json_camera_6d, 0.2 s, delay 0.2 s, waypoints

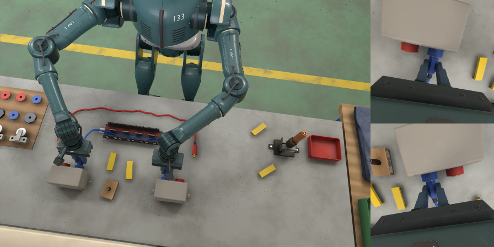R -414 145 1054, -9 59 80, -99 -13 -1, 20. L -72 189 1052, -8 60 80, -99 -15 1, 20. Base. Camera 1919, 5 -37 -93
{"right": {"position": [-0.414, 0.145, 1.054], "rotation": [-0.094, 0.795, -0.599, -0.992, -0.128, -0.014], "gripper": 0.020}, "left": {"position": [-0.072, 0.189, 1.052], "rotation": [-0.126, 0.789, -0.602, -0.988, -0.151, 0.009], "gripper": 0.020}, "base": [0.000, 0.000, 0.000]}

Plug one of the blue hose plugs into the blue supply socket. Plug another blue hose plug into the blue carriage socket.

{"right": {"position": [-0.414, 0.142, 1.054], "rotation": [-0.103, 0.790, -0.605, -0.991, -0.135, -0.006], "gripper": 0.000}, "left": {"position": [-0.071, 0.187, 1.052], "rotation": [-0.123, 0.788, -0.603, -0.989, -0.148, 0.009], "gripper": 0.000}, "base": [-0.001, 0.000, 0.000]}
